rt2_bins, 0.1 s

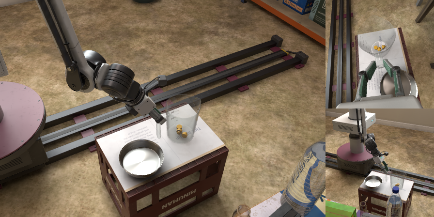R 539 -468 427, 54 0 -84, 0 -100 0, 23. Camera 149 -1129 1211, 37 61 -70, 87 -50 2

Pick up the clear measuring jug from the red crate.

0 128 128 133 128 128 128 253
